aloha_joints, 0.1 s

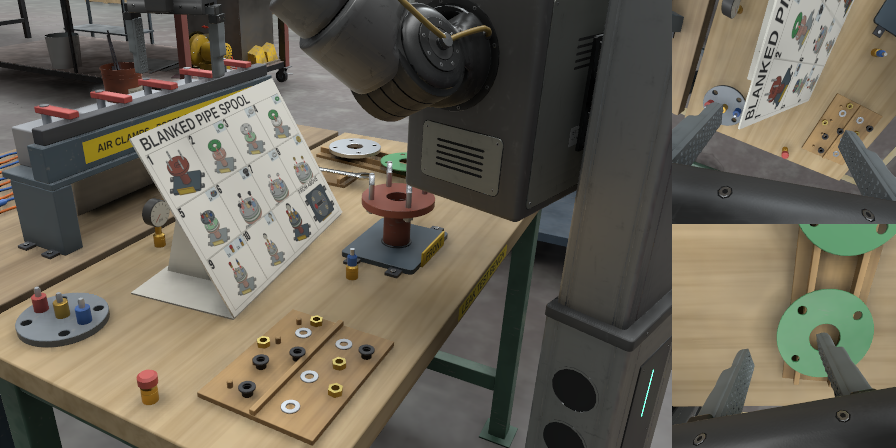R joints 110 45 -122 136 -68 -2 -32, 381 -296 107, 0 1 -100, 48 -88 -1, 60. L joints 149 42 -127 118 -77 39 -83, 425 330 357, 0 0 -100, -87 -50 0, 110. Torso joints 735. Base. Camera -389 804 541, 65 -63 -42, -69 -72 0
[2.605, 0.737, -2.222, 2.068, -1.345, 0.685, -1.457, 1.00, 1.918, 0.787, -2.129, 2.370, -1.179, -0.039, -0.560, 0.55, 0.735, 0.000, 0.000, 0.000]

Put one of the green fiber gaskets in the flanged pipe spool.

[2.601, 0.733, -2.222, 2.061, -1.346, 0.689, -1.460, 1.00, 1.841, 0.828, -2.158, 2.366, -1.168, -0.140, -0.340, 0.55, 0.735, 0.000, 0.000, 0.000]
